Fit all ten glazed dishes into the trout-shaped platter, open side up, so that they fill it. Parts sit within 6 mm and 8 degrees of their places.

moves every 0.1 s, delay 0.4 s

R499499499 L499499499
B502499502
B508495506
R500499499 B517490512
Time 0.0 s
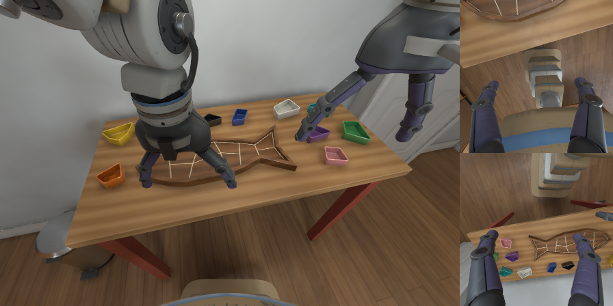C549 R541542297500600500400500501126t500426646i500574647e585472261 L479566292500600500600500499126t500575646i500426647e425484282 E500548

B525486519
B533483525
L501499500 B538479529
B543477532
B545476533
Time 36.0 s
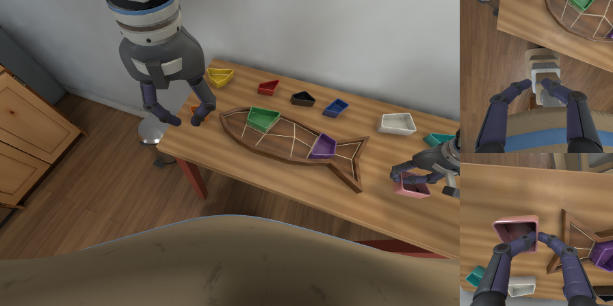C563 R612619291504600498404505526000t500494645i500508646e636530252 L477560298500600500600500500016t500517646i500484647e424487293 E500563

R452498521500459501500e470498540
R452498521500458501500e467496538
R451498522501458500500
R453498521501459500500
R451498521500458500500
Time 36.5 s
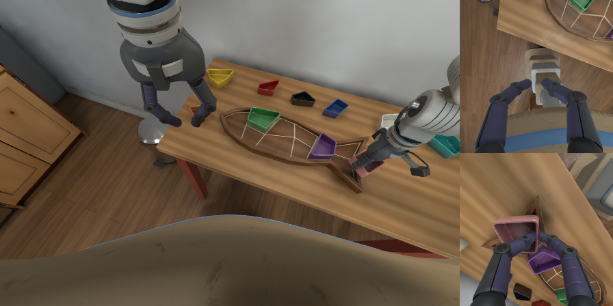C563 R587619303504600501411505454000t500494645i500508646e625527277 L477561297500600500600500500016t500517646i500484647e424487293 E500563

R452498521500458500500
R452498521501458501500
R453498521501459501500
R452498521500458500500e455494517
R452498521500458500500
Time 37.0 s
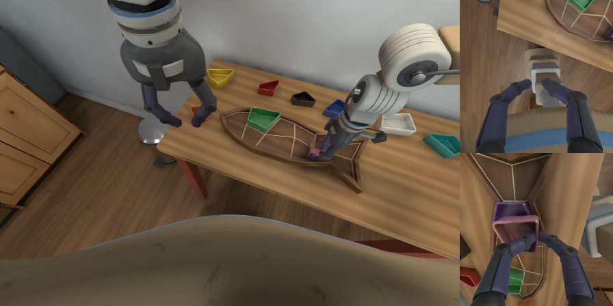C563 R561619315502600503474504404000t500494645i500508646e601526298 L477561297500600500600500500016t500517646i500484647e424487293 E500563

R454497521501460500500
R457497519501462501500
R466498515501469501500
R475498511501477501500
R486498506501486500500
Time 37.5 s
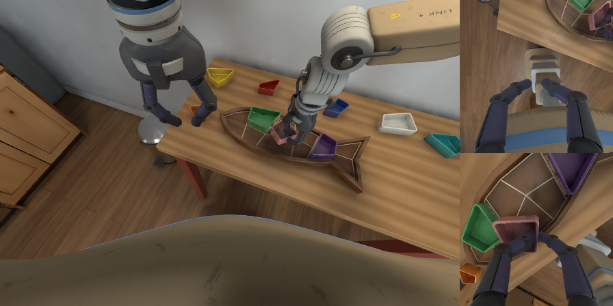C563 R539618325499600503539503408000t500494645i500508646e583523305 L478560297500600500600500500016t500517646i500484647e425486293 E500563

R493498503501493500500
R497499500
hold
hold
hold
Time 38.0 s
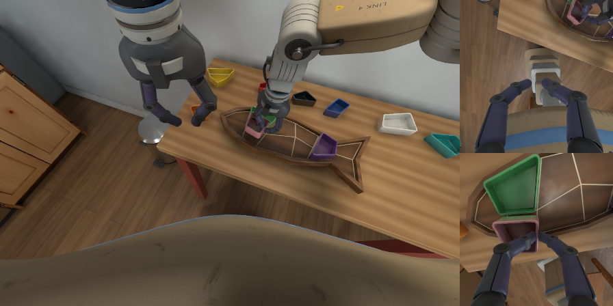C563 R523618333497600502578504437000t500494645i500508646e567523307 L478560297500600500600500500016t500517646i500484647e425486292 E500563

hold
hold
hold
R502498498
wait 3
R499501499
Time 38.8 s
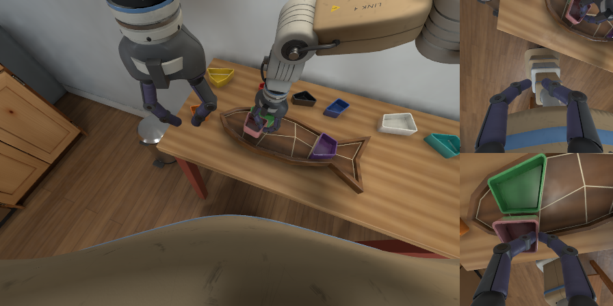C563 R523618333497600503579504439000t500494645i500508646e566523307 L478560297500600500600500500016t500517646i500484647e425486293 E500563

R499505499
R499510499
R500513499
R500516499
R500516499501500501500
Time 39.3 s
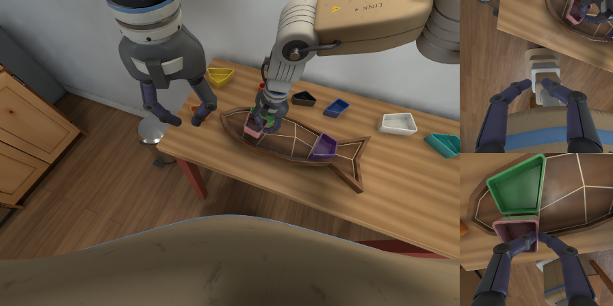C563 R523619333497600503579504439000t500494645i500508646e566523307 L478560297500600500600500500016t500517646i500484647e425486293 E500563

R500513498
R500510498
R500506498
R500504499t500522487i500467479
R500500499t500508497i500488495
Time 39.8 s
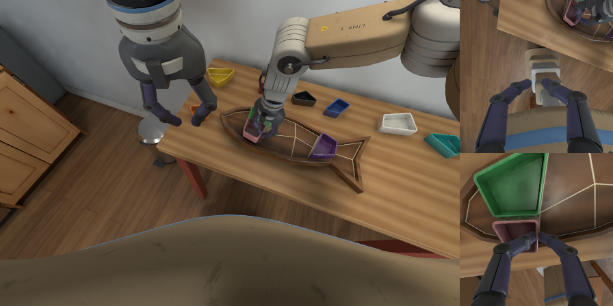C563 R523628333496600503579505439000t500494645i500508646e565529307 L478560297500600500600500500016t500517646i500484647e425486292 E500563

Rt500499500i500501500
R500498498t500497500i500503500
R500498499t500495499i500504499
R500498499t500494500i500505500
Rt500494500
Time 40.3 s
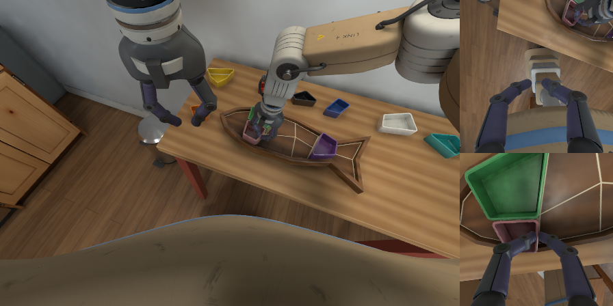C563 R523630333496600503579505439000t500493646i500508646e565531307 L478560297500600500600500500016t500517646i500484647e425486293 E500563

Rt500497501i500502501
hold
R500497499t500498500i500502500
R500493499
R500486498
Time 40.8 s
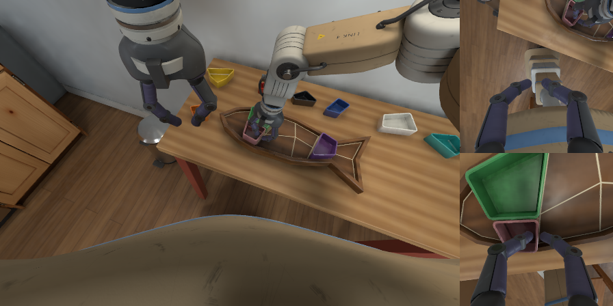C563 R523630333496600503579505439012t500485646i500514647e565531307 L478560297500600500600500500016t500517646i500484647e425486293 E500563

R500478498
R500473499
R501477499
R500487499
R500494498
hold
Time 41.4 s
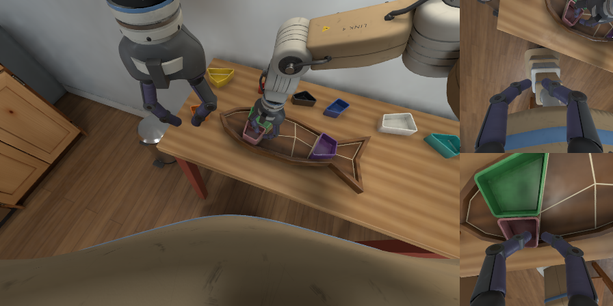C563 R523625333496600503579505439016t500483646i500516646e566527307 L478560297500600500600500500016t500517646i500484647e425486293 E500563

R500498499
hold
hold
B505496500
B515488500
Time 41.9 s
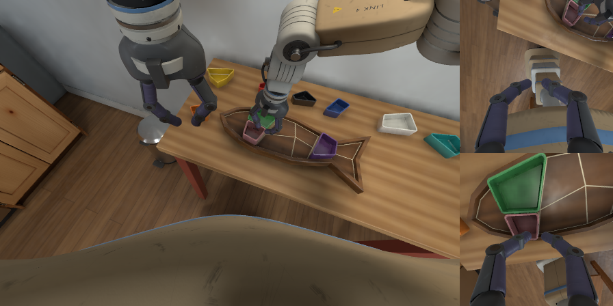C563 R523619333496600503579505439016t500483646i500516646e567523307 L478560297500600500600500500016t500517646i500484647e425486293 E500563

B525480501
B532474501
B534472501
B532474500
B527478500
B519485500
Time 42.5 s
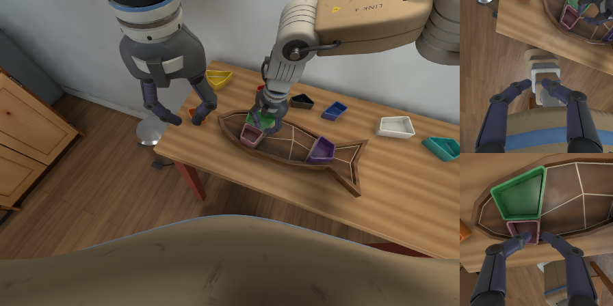C563 R523618335496600504579505439016t500483646i500516646e568523308 L478560298500600500600500500016t500517646i500484647e426486294 E500563

B509493501
hold
hold
hold
hold
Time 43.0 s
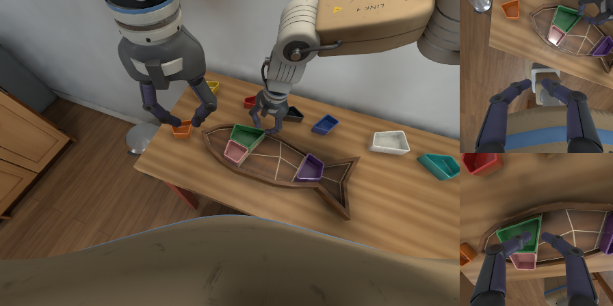C563 R522619333496600503579505439016t500483646i500516646e566523306 L477560296500600500600500500016t500517646i500484647e424486291 E500563

hold
hold
hold
hold
hold
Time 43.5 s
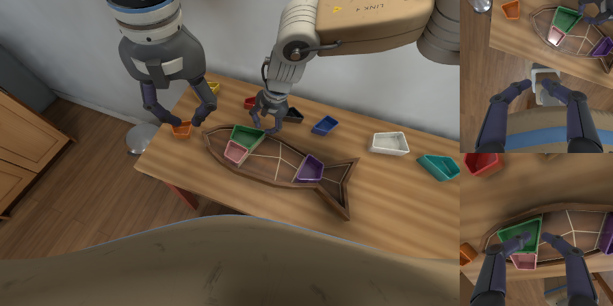C563 R523619334496600503579505439016t500483646i500516646e567523307 L478560297500600500600500500016t500517646i500484647e425486293 E500563

hold
R504499499 L494499499
R511500500500501500500 L485499500e485496496
R527500503500503500500 L466499503e466488487
R543501506500505500500 L447499505e450483476
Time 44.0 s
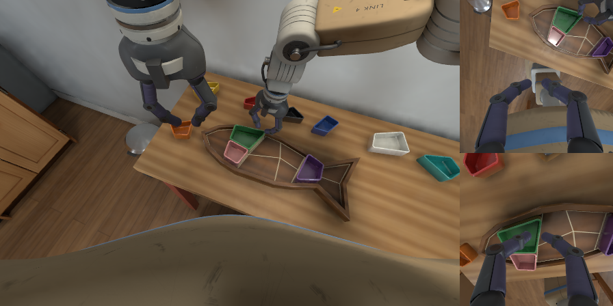C563 R523619333496600503579505439016t500483646i500516646e567523307 L478560297500600500600500500016t500517646i500484647e425486293 E500563

R556501508500506500500 L434499505e442482466
R564501508499506499500 L432498505e445488464
R567500509499507499500 L442498504e456498472
R567500509499507499500 L457499503e471502481
R566500509500507499500 L474499502e486499487
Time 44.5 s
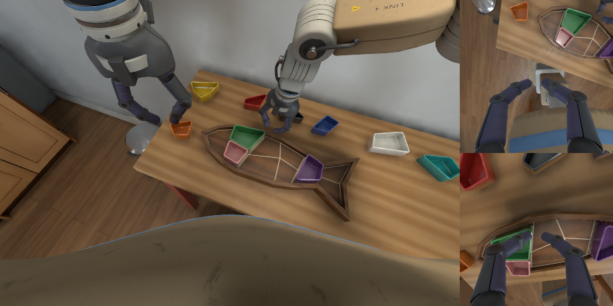C563 R536620336496600503576505435016t500483646i500516646e580523305 L461560299500600500600500500016t500517646i500484647e405480283 E500563

R564499509500507499500 L487498501e496496493
R557499508500506499500 Le501497498
R548501506500504500500e516508492
R532510504500503500500e510515497
R519517501500502499500
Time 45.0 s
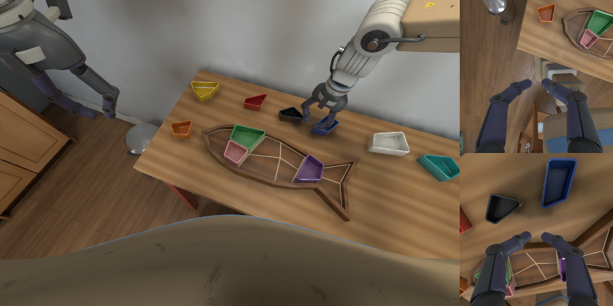C563 R566620340497600503568504427016t500483646i500516646e596522300 L439560301501600500600499500016t500517646i500484647e391479273 E500563

R509516500
R502509499
R499503499 L499499498
hold
hold
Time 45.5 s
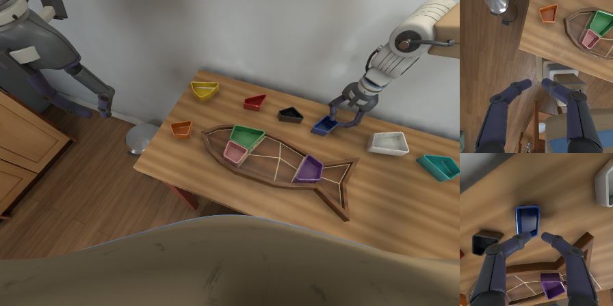C563 R588626344498600502563503422016t500483646i500516646e603528297 L437560302500600500600500500016t500517646i500484647e390479273 E500563

hold
hold
hold
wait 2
L500499499
R499499499
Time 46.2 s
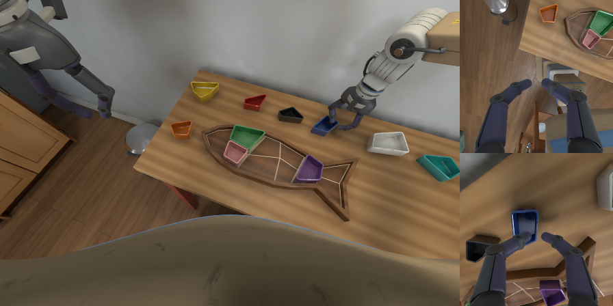C563 R588627344498600502563503422016t500483646i500516646e603529297 L437560302500600500600500500016t500517646i500484647e391479273 E500563

hold
L500499498
R499499498
R499503497500501500500
R499508497
R499513498
R499515498t500505500i500495500
R499512498
R499508498
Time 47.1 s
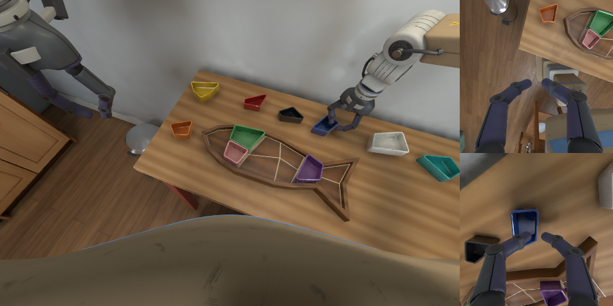C563 R588629344498600502562503422016t500483646i500516646e603530297 L438560302500600500600500500016t500517646i500484647e391479273 E500563

R499503499t500505500i500495500
Ri500495500
Rt500504500i500495500
Rt500499500i500495500
Rt500511495i500484492
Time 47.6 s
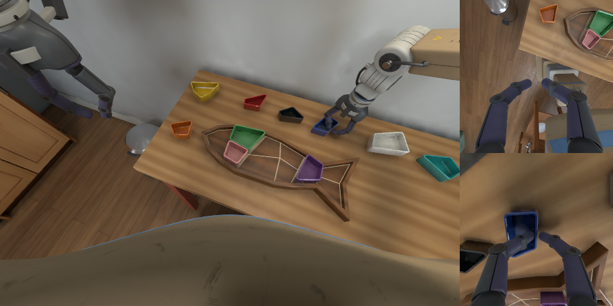C563 R588635343498600502562503422006t500489646i500511646e602534298 L438560302500600500600500500016t500517646i500484647e391479273 E500563

Rt500522487i500470480
Rt500531480i500461469
hold
hold
R500497498
R500490499
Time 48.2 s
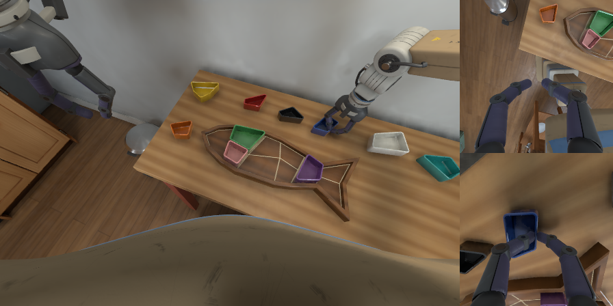C563 R588635343498600502562503422000t500492645i500506646e602534298 L438560302500600500600500500016t500517646i500484647e391479273 E500563

R499480499
R498467498500501501500
R496459495500504500500
R486465488500513500500
R473477480500523500500
